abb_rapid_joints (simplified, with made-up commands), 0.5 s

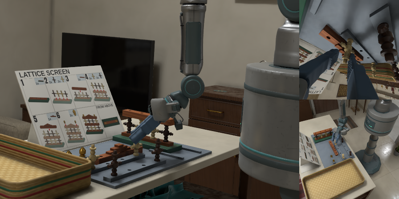R joints 22 70 114 -50 -47 -5, 558 -66 941, 60 36 -71, -52 86 0, 30. Torso joints 471. Base. Camera -258 1245 1329, 50 -85 -17, -86 -51 5
MoveAbsJ [22.4,70.3,113.9,-50.3,-47.1,-4.6], v10, fine, tool0;
g_MoveTo 29.6;
Set_torso [470.8];
Set_base [0.0,0.0,0.0];

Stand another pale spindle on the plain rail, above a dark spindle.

MoveAbsJ [22.4,70.3,113.8,-50.5,-47.0,-4.3], v10, fine, tool0;
g_MoveTo 0.0;
Set_base [0.2,-0.2,0.0];
